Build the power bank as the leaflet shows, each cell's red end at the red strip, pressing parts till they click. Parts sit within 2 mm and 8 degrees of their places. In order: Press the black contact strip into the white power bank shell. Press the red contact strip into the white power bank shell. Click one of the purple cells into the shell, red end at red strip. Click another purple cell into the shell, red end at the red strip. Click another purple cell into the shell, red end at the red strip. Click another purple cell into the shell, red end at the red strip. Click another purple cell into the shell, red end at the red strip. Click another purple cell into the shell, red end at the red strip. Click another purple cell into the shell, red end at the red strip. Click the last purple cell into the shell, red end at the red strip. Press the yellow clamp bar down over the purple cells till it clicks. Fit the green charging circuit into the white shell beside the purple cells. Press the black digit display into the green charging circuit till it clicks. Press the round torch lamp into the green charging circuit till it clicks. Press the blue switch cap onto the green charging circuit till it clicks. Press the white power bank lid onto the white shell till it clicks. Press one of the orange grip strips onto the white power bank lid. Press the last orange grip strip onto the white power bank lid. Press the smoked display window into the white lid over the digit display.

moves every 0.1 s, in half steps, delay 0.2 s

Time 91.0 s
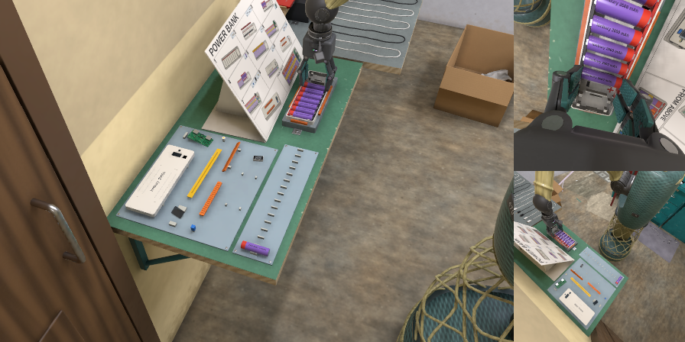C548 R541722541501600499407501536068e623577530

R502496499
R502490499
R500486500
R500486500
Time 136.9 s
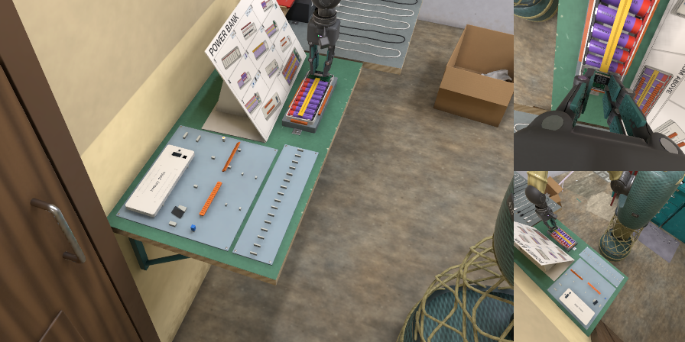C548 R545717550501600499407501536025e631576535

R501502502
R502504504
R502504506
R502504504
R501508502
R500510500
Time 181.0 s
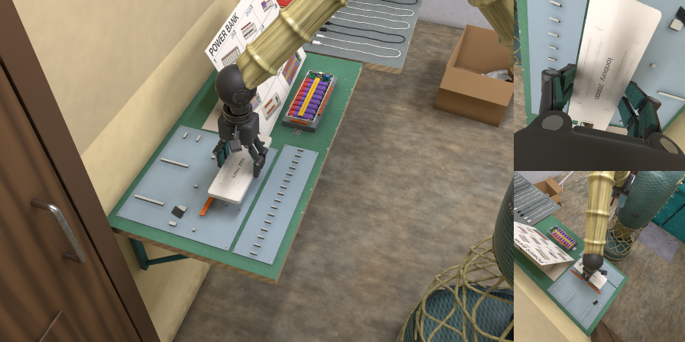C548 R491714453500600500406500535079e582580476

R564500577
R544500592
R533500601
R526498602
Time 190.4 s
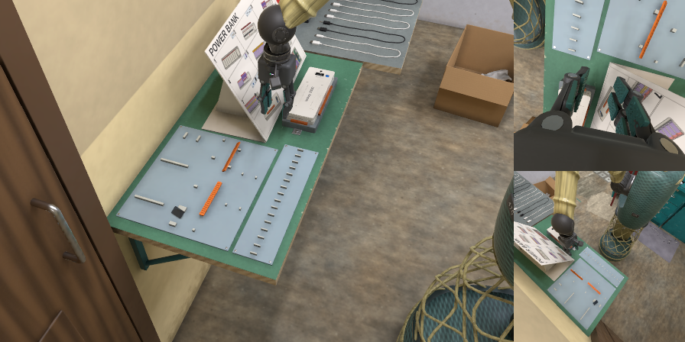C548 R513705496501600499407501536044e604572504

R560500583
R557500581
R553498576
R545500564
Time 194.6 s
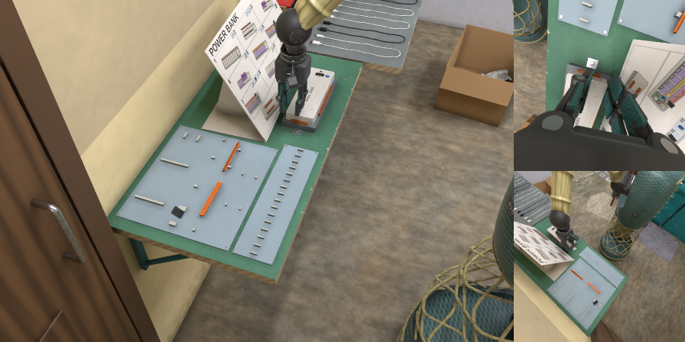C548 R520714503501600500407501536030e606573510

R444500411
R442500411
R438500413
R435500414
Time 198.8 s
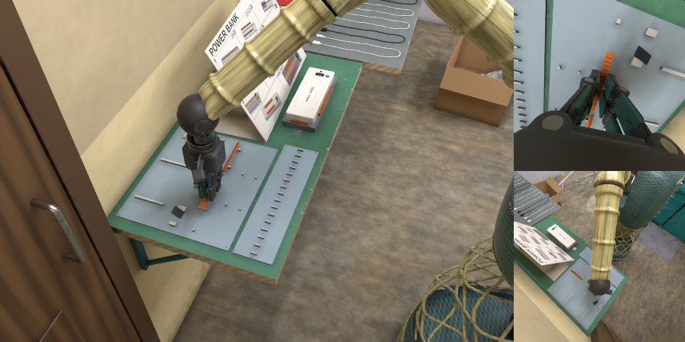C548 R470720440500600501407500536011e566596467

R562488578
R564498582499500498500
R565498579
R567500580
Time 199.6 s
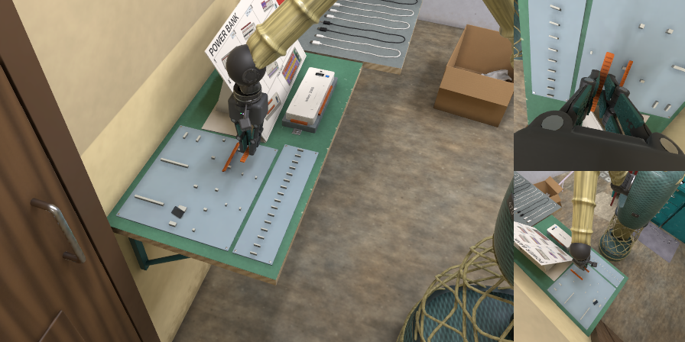C548 R495713471500600500407500536011e587579489

R557498587
R553498588
R549498588
R548500591
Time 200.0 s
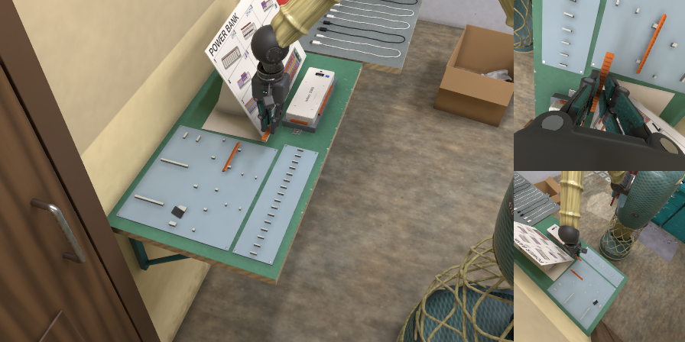C548 R508713489500600499407501536011e597575502

R549500588
R546498585
R543498578
R535500565
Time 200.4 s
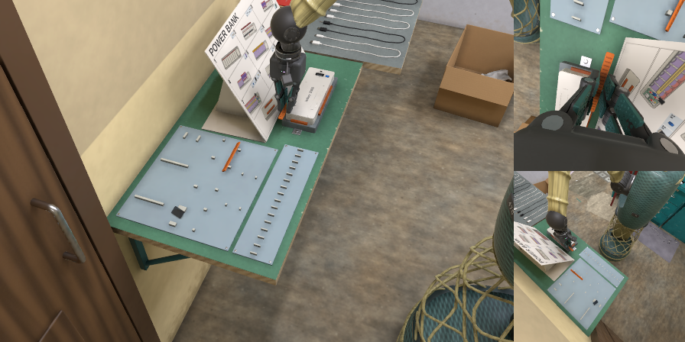C548 R519713509500600499407501536011e608574514

R528504553
R519506536
R513508521
R506504508
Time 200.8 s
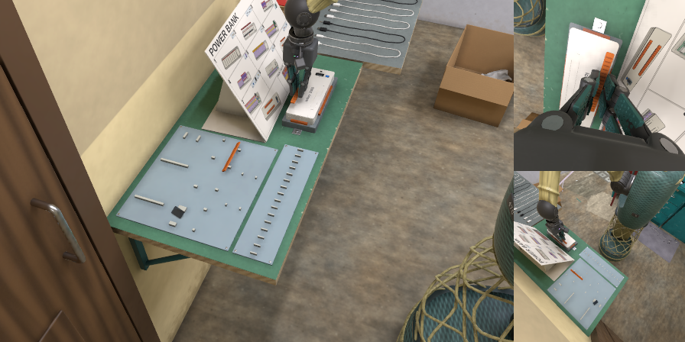C548 R528714524501600499407501536011e616575523

hold
hold
R499500498
hold
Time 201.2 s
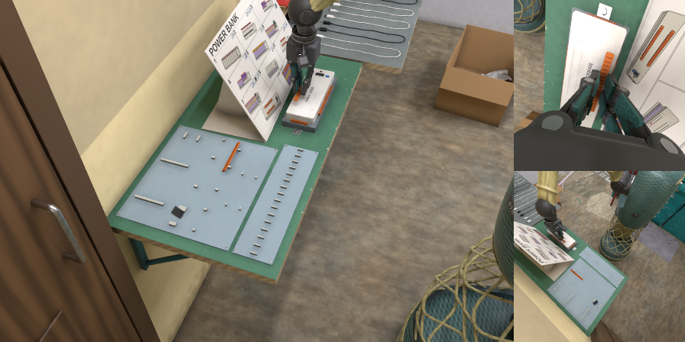C548 R529715527501600500407501536011e617575524

R499506498
R499510498501498502500
R500514500
R502512499
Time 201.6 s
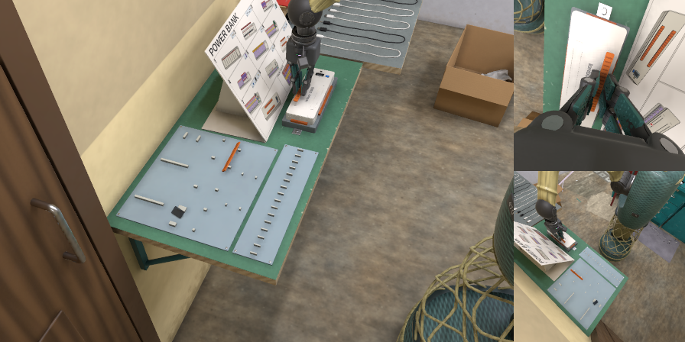C548 R529715526501600500407501536011e617575524

R502508499
R500506500
hold
R499500498500500500510
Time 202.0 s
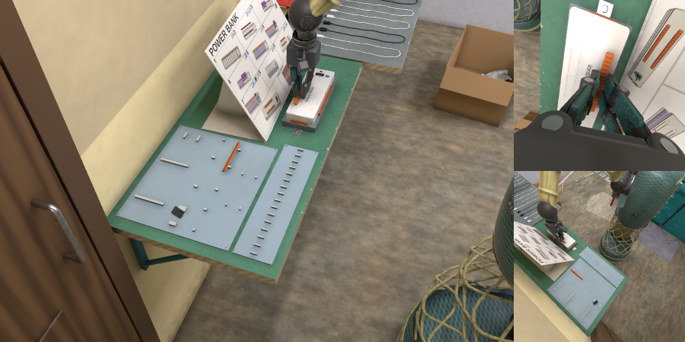C548 R529718527500600500406500535011e616576524

R499498498500500500507
hold
hold
hold
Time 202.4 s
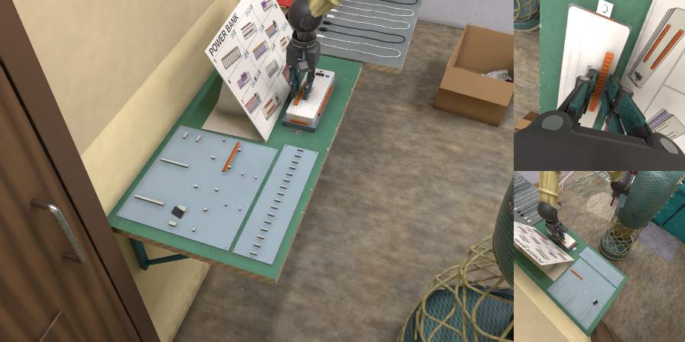C548 R529718526500600500406500535018e615576525

hold
R502492499
R502486499500500500481
R502488499502502499500
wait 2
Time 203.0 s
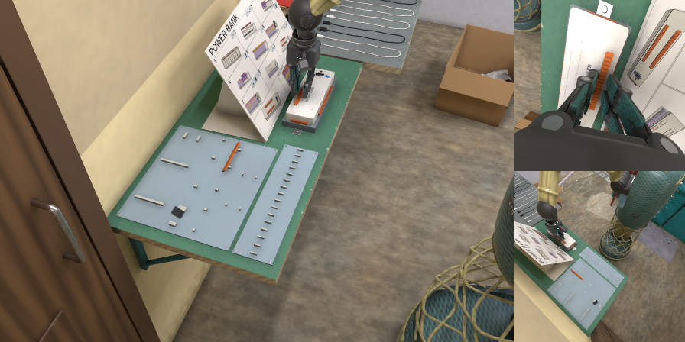C548 R529717527500600500406500535018e616576524

hold
R502504499
R501508497
R499514498
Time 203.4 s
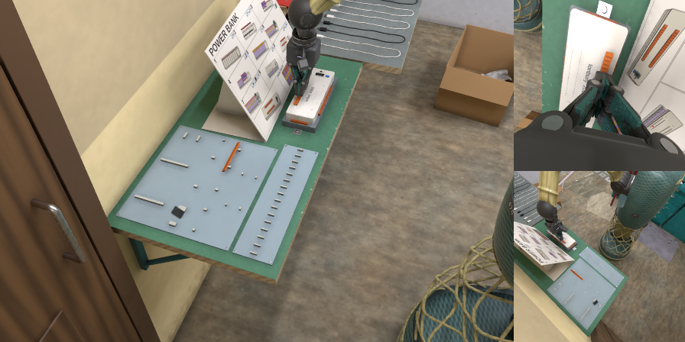C548 R529717527501600501407500536000e616575523

R500516500
R500516500
R500520500
R500522500
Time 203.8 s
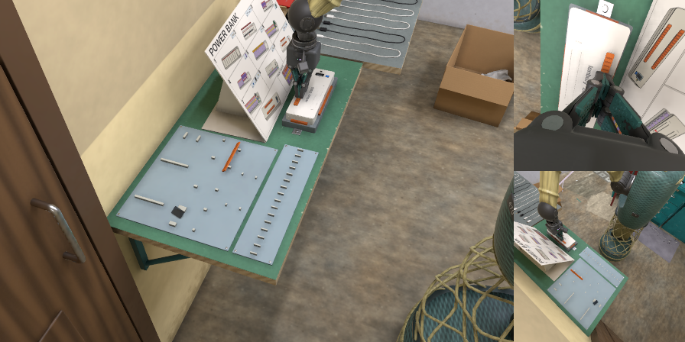C548 R529718526501600501407500536000e615576524

hold
hold
R500512500
R500504500
R500498500
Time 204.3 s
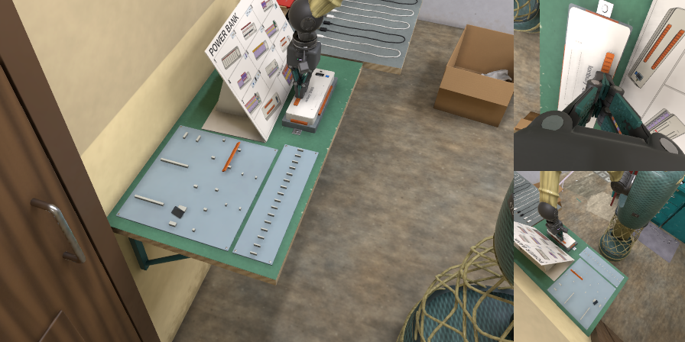C548 R529718526500600501407500536000e615576524

R500492500
R500486500
R498482496500502500500
R490482480500510500500
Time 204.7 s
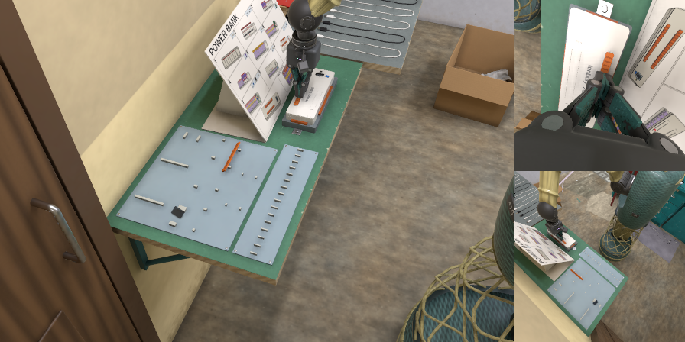C548 R529717526501600501407500536000e615576523

R480484461500522500530
R472490442500542500500
R465494430500560500500
R465498430501570502500
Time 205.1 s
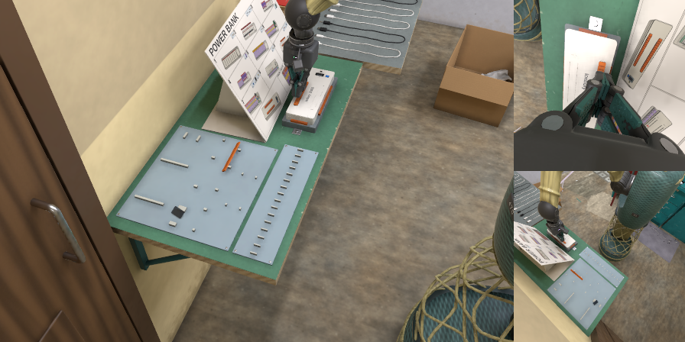C548 R526714521501600500412500547003e614574519

R467500436501574502500
R470500443498576501500
R472498447498574501500
R474500448498574501500
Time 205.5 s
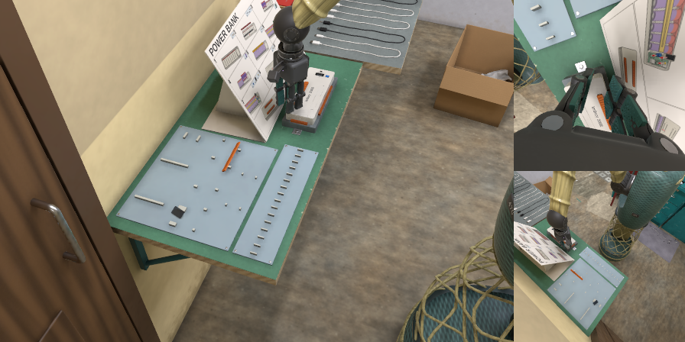C548 R519714507501600501449499586030e603570498

R474500448501576502500
R476500452501576502500
R476500452498576501500
R477500453498576501500
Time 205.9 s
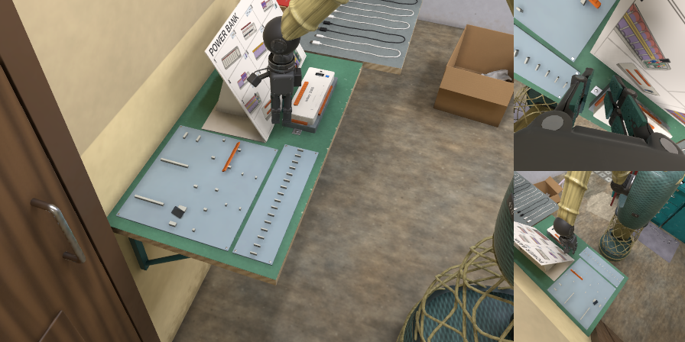C548 R513713495501600501504499600030e596570477

R477500453500576500500
R471500451500576500500
R468500455500574500500
R464500459501576502500e479528427
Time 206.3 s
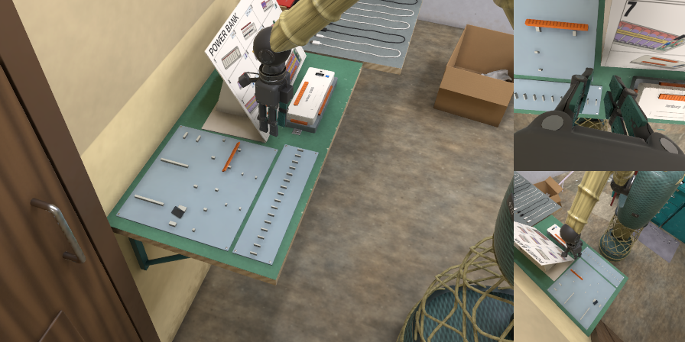C548 R508713486501600500553499585030e590572456

R459500463501576502500e480526456
R449500471499576503500e475524482
R442500480498574501500e470526500
R433504489498572501500e462532507
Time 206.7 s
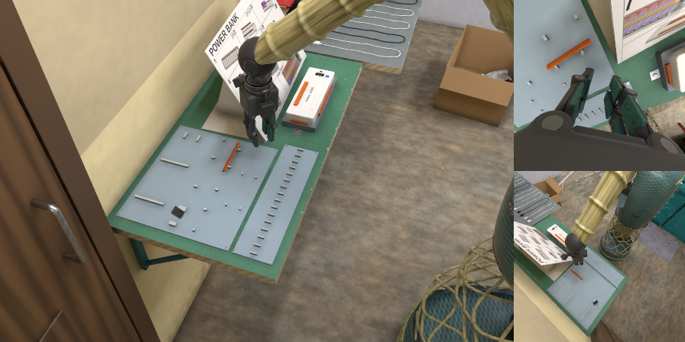C548 R499713476501600501593499536030e585578441

R430512494500570500500e458540509
R443526497501558502500e459538517
R461538499501544502500e465534514
R479536502499526503500e474526506
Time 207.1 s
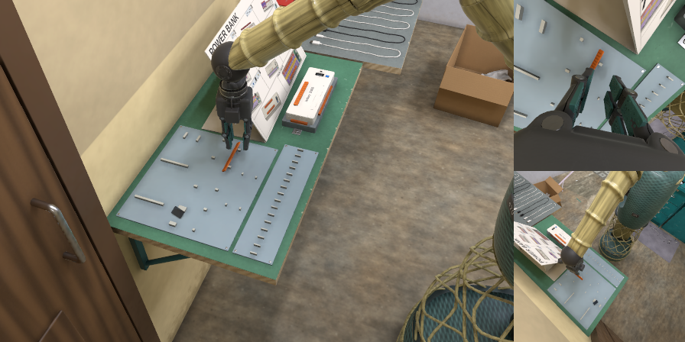C548 R484715474502600501599499483030e577586441

R494528500499510503500
R502516499
hold
hold
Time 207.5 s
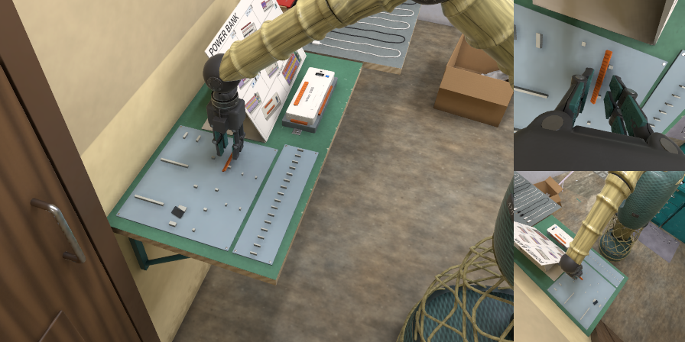C548 R480722474501600500594499467030e571592443

hold
R501510502499500498490
R501518502
R499522503
R500520500
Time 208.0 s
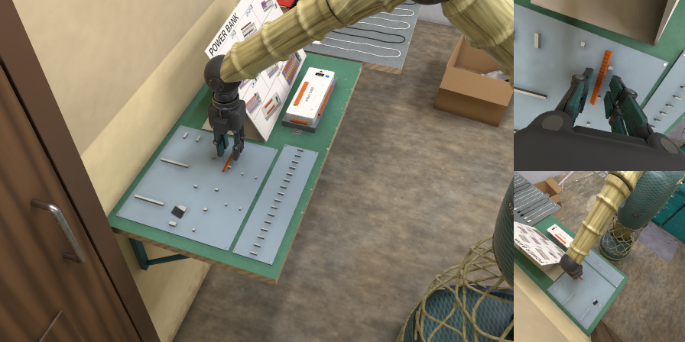C548 R480723475501600500594499467029e570592443

R502514499
R502508499
hold
R500500500
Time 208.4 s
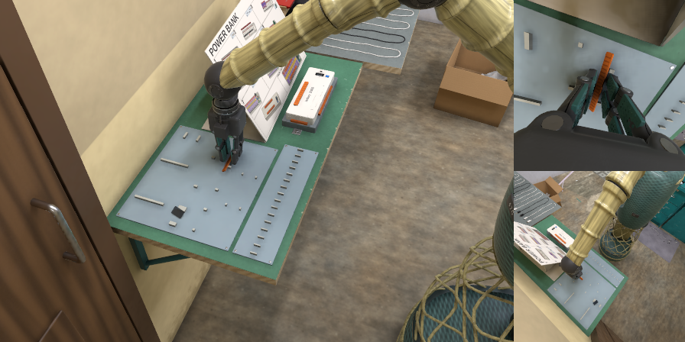C548 R480728475501600500594499467020e568594444

R500500500500500500489
hold
hold
hold
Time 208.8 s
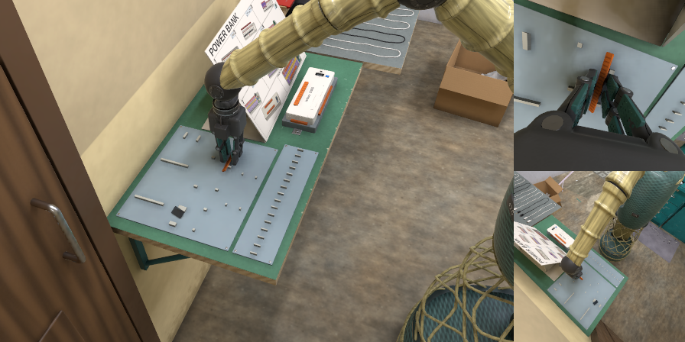C548 R480728475501600500594499467019e568595444

hold
R500496500
R500492500
R500492500
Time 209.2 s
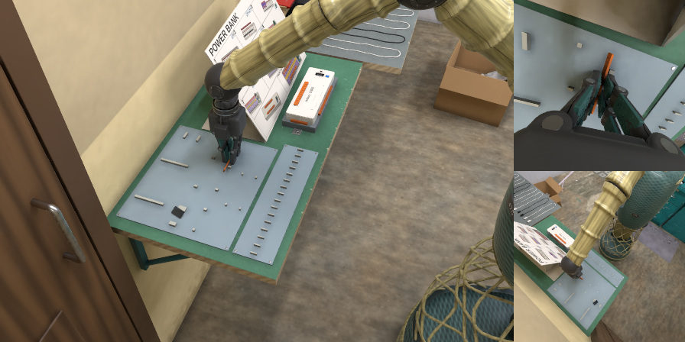C548 R480728475501600500594499467008e568595444

hold
R499500498500500500492
hold
hold
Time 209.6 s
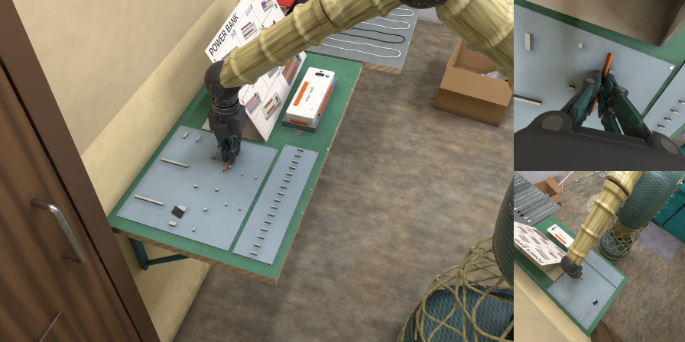C548 R480727475501600500594499467008e569594444

hold
hold
hold
R503488501
R503476501
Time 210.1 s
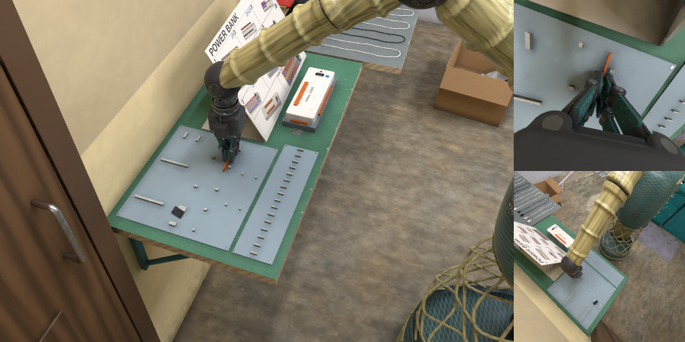C548 R480727475501600500594499467003e569594444

R502460499501500502500
R505450496
R523444488502502506500
R547444483503502507500e562440492
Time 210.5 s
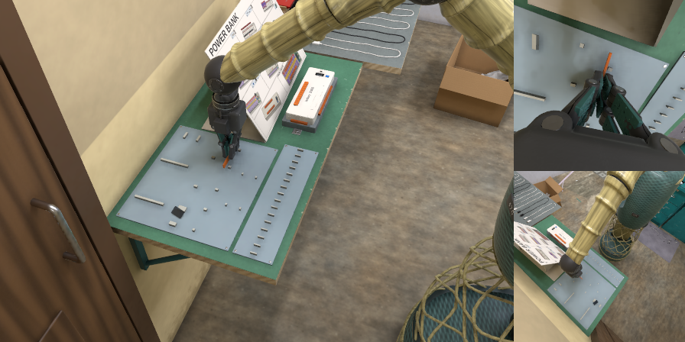C548 R480722475501600500594499467003e571592443

R571462495505500511500e570432512
R587486518505500513500e570436517
R586500547505502513500e559446523
R577500566505502513500e551454535
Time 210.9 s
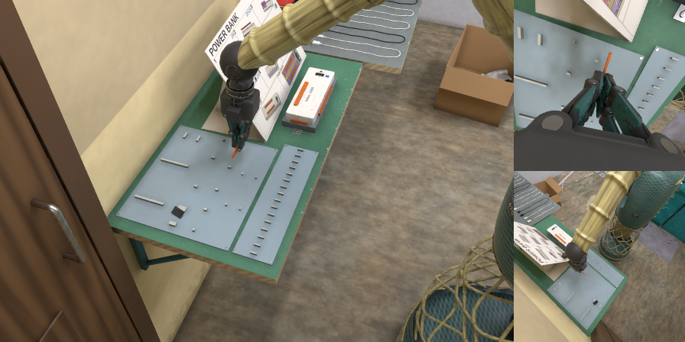C548 R487712473496600502594505466003e583580442

R572498574506502515500e549460545
R571500579507500517500e549464547
R572498581507500517500e548468548
R570498577506502515500e547470556
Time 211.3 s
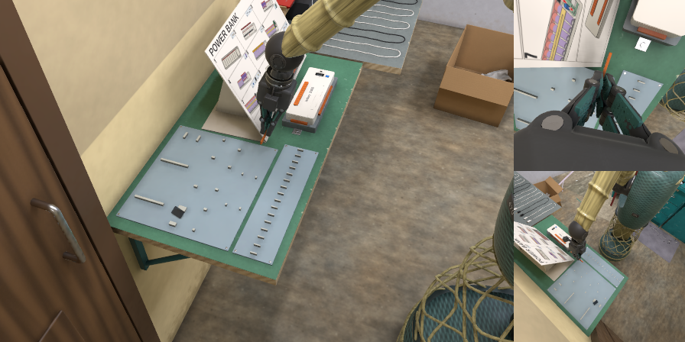C548 R507712485483598506592518466003e596569450

R569498580506502515500
R569498580508502514500
R568500576506502510500
R562500567504500509500
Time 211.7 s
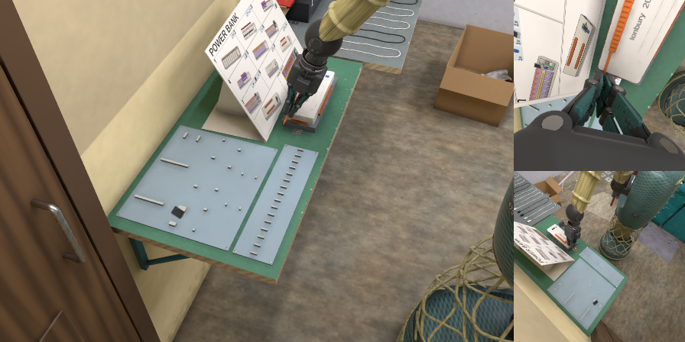C548 R523712502471595511589531466003e607562464

R551500557503500507500
R541504548
R527506530503502501500
R516508517
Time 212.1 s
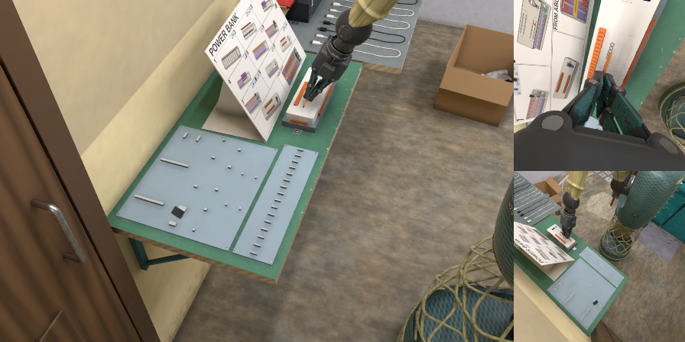C548 R537712517463592513586539467003e618558481

hold
R503502501
hold
hold
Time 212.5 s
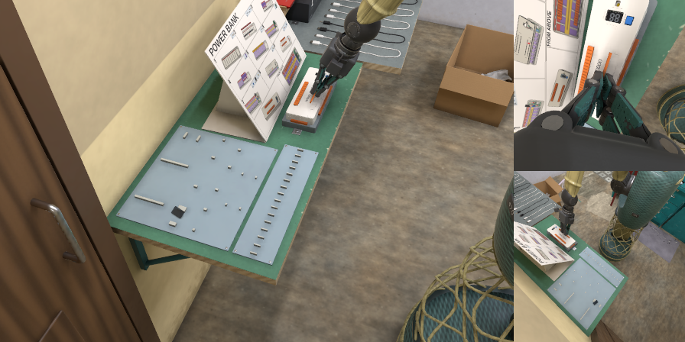C548 R541714522463592515586540467003e620558485

R499506498501500502500
R499514498499498503500
R499514498
R499512498
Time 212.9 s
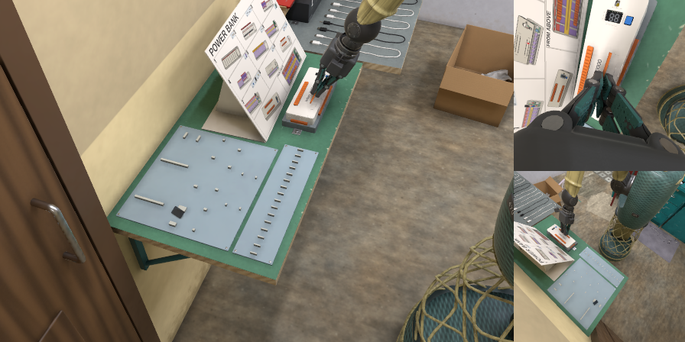C548 R541714522463591515585540467003e620558486

R499508498
R499504498
R500502500
R502502499500500500510
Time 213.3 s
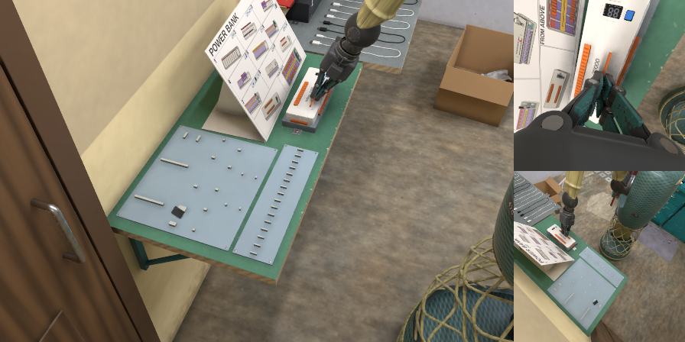C548 R541717522462591514585541467003e619560489

R501500497500500500503
R499498498499500498508
R500500500496500484500
R498500501490500470507
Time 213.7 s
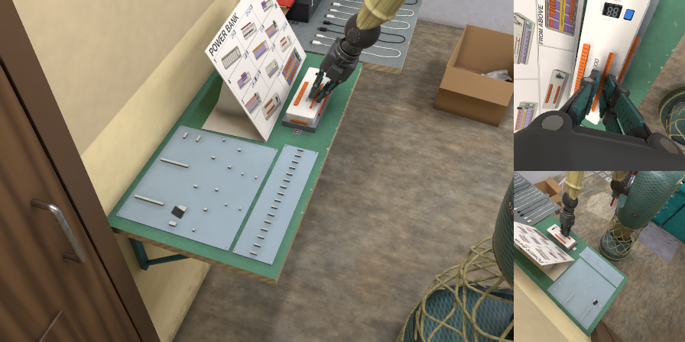C548 R541717522462591514585541467015e618560490

R495500498487500464500
R496500500485500463506e446520464
R498502501486500465500
R499502503490500470500
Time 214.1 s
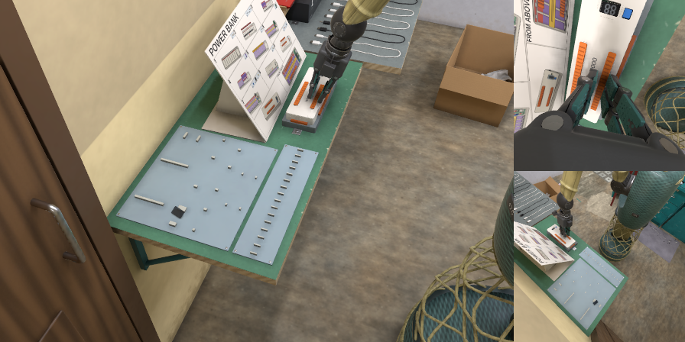C548 R541717522479597508591522465018e611562480

R498502501494500481500
hold
hold
hold
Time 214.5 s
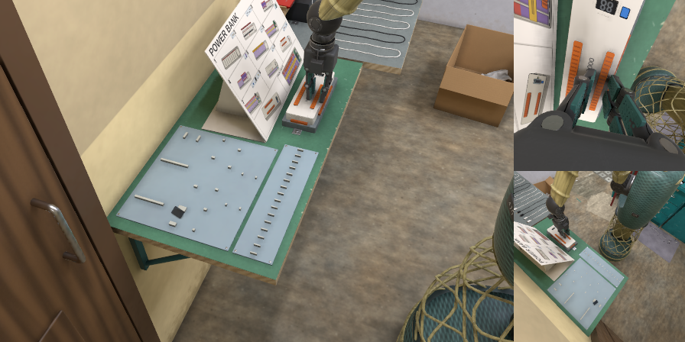C548 R540718522501600500594499465024e601566476

hold
R499494498
R500488500500500500476
hold
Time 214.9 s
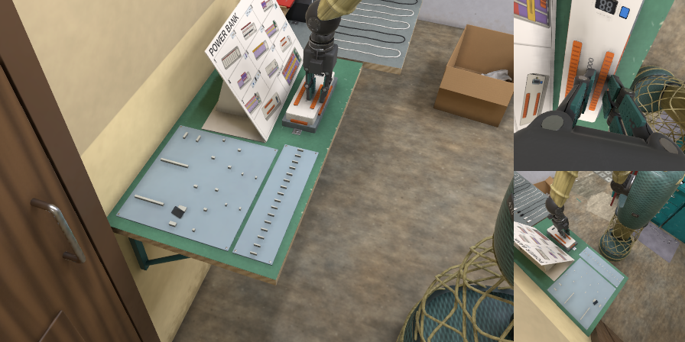C548 R540718522501600500593499465024e601566476

R501496497498502501500
hold
R500500500
R500504500
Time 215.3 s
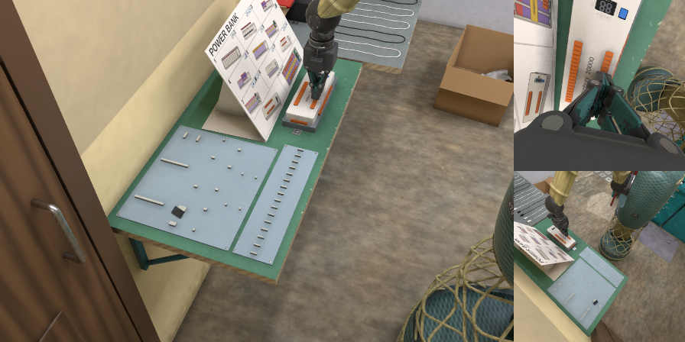C548 R540716522501600499593499464000e602566476

R500510500
R500514500
R500516500
R499516498
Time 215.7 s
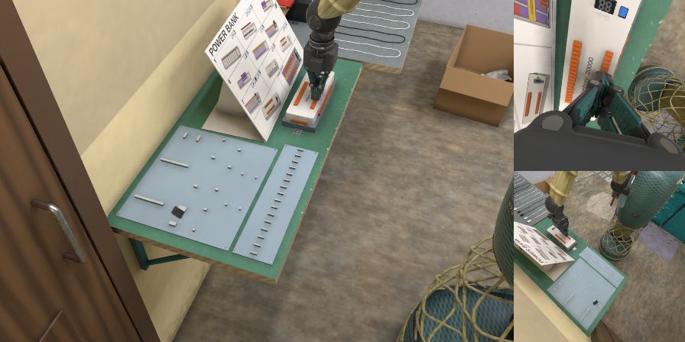C548 R540717522501600499593499464000e601566477

R499520498
R500522500500500500500
hold
hold
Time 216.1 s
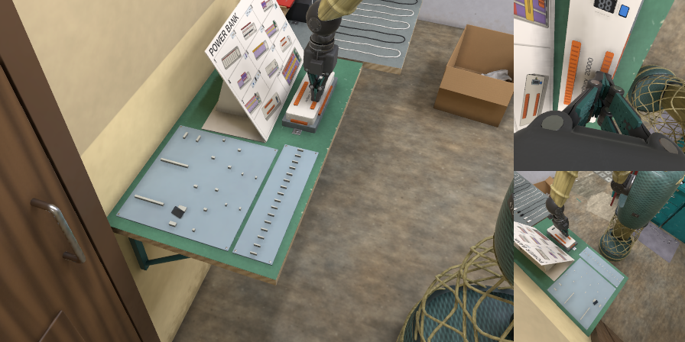C548 R540718522500600499593499464000e600567477

R500514500
R500506500
R500500500
R500494500
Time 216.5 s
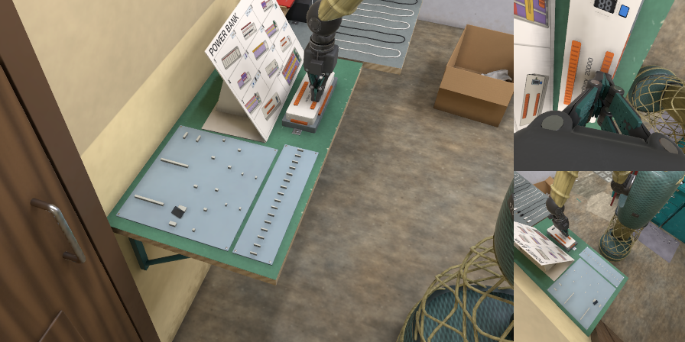C548 R540718522500600499593500464000e601566477

R500486500
R498480496
R486482482
R472484464502500499538
